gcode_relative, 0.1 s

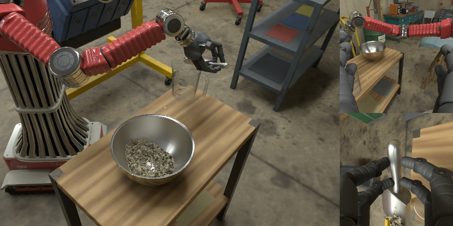R 778 -369 245, 74 6 -67, -50 -62 -61, 13, tips 18 -15 144, 18 13 144, -18 12 144, -18 -10 143. L 499 44 416, -26 -96 -7, -97 26 0, 126, tips 18 74 147, 18 -74 147, -18 -74 147, -18 74 147. Camera 513 -1221 828, 10 72 -69, 100 -8 6

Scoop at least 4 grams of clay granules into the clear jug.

T1 G91 G1 X3.0 Y6.9 Z6.9 A-2.3 B-2.2 C2.1 S0.0
